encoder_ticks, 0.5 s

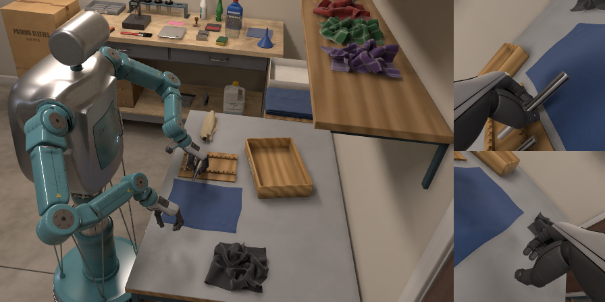R joints 43 57 -72 127 18 -70 71, 405 -211 887, 0 0 -100, 100 7 0, 30, tips 15 24 125, 21 69 125, 4 70 126. L joints 56 39 -86 113 17 -77 84, 444 134 863, 0 0 -100, -100 -3 0, 2, tips 15 -38 124, 21 -55 126, 4 -56 125. Torso joints 365. Base. Camera 673 -1177 1960, -7 80 -59, 99 13 6
2542,2698,1228,3493,2256,1254,2854,30,15,24,125,21,69,125,4,70,126,2684,2486,1071,3337,2242,1168,3005,2,15,-38,124,21,-55,126,4,-56,125,365,0,0,2048

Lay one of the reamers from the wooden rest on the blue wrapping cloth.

2542,2698,1228,3493,2256,1254,2854,30,16,24,125,21,68,125,4,70,126,2680,2347,1052,3279,2218,1100,3035,1,16,-39,124,20,-55,125,4,-54,125,365,0,0,2048
